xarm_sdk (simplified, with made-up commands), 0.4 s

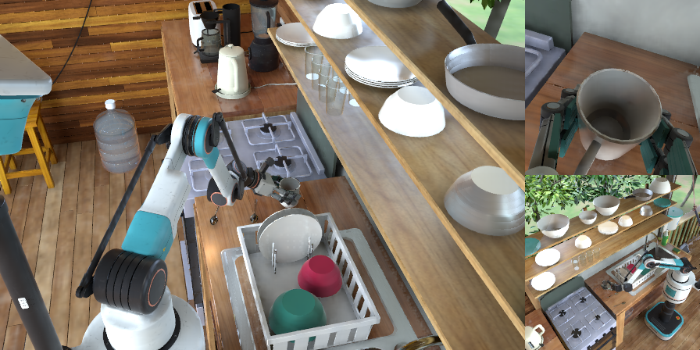R 642 -543 68, 7 -83 -56, -100 -9 0, 69. Camera -783 -115 1334, 76 -17 -62, -22 -98 0
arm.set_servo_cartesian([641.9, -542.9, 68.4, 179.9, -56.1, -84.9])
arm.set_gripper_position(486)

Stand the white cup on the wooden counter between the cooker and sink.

arm.set_servo_cartesian([641.6, -542.8, 58.9, 179.9, -56.1, -84.9])
arm.set_gripper_position(419)
